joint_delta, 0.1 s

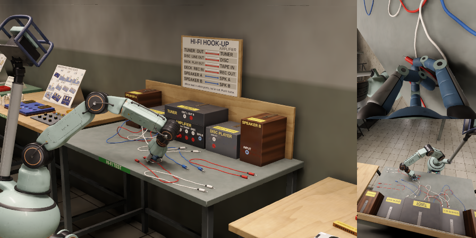R joints 51 34 72 41 100 38, 419 -279 15, 9 70 -71, -9 -71 -70, 14, tips 0 28 100, 5 -3 140, -12 2 144. Torso joints 44. Base. Camera -935 -1950 745, 66 71 -24, 73 -68 0

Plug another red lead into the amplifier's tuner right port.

R502495494501509506497t500500501i485500490m512498494
